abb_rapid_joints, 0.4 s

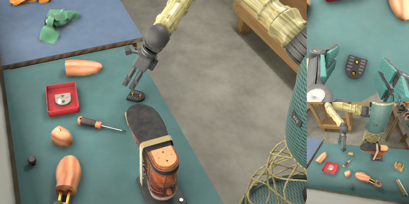R joints 127 65 52 123 -105 -76 -93, 688 -382 104, 38 -21 -90, -50 -87 -1, 80. Torso joints 477. Camera 854 807 1078, -15 -72 -68, -98 21 0
MoveAbsJ [127.3,65.2,52.0,122.8,-105.2,-76.3,-93.0], vmax, fine, tool0;
g_MoveTo 79.6;
Set_torso [477.3];

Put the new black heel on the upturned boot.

MoveAbsJ [126.9,65.7,50.9,124.3,-106.4,-76.5,-90.1], vmax, fine, tool0;
